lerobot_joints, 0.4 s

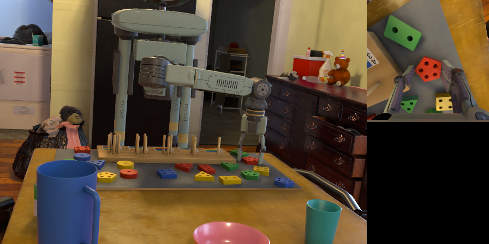R joints 16 104 -90 114 -78 84 -59, 564 296 29, 0 0 -100, 41 91 0, 60. Torso joints 560. Base. Camera 2036 -239 451, -96 19 -20, 17 98 8
{"j1.pos": 16.4, "j2.pos": 103.8, "j3.pos": -90.4, "j4.pos": 113.8, "j5.pos": -77.6, "j6.pos": 84.0, "j7.pos": -59.1, "grip.pos": 50, "t1.pos": 560.4, "forward.pos": 0.0, "left.pos": 0.0, "turn_left.pos": 0.0}

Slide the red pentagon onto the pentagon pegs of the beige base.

{"j1.pos": 16.4, "j2.pos": 103.8, "j3.pos": -90.5, "j4.pos": 113.7, "j5.pos": -77.6, "j6.pos": 84.0, "j7.pos": -59.1, "grip.pos": 41, "t1.pos": 560.4, "forward.pos": 0.0, "left.pos": 0.0, "turn_left.pos": 0.0}
